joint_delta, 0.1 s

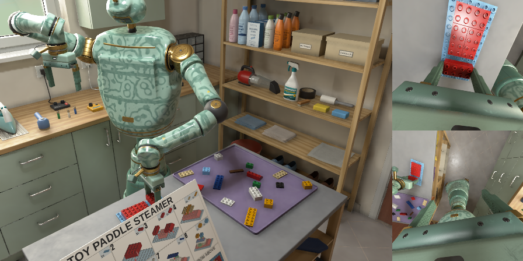R joints 126 25 -99 99 -96 111 -144, 403 -85 446, 0 0 -100, 0 -100 0, 110. L joints 57 46 -79 90 92 -89 37, 446 269 51, 0 -1 -100, -56 -83 1, 63. Torso joints 449. Base. Camera 1313 772 838, -83 -31 -45, -35 94 -1

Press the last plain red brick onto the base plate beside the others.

R500501500500500500500500 L486486501475483521482490 B500500500
